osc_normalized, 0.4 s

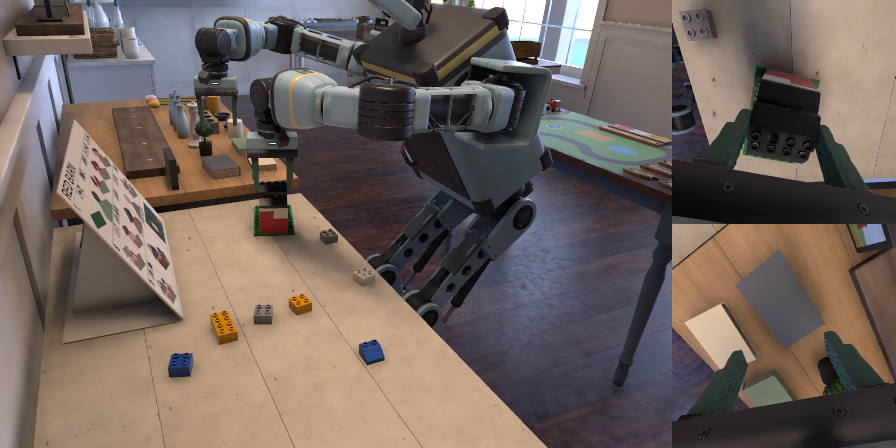R 559 -304 179, 1 0 -100, 95 -32 0, 77. L 520 51 114, 1 0 -100, 96 -29 1, 62. Base. Camera 857 1115 561, -38 -81 -44, -91 41 3

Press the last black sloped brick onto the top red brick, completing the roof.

[0.000, 0.000, 0.000, 0.000, 0.000, 0.000, -0.41, 0.000, 0.000, -0.105, 0.000, 0.000, 0.000, 0.04, 0.000, 0.000, 0.000]
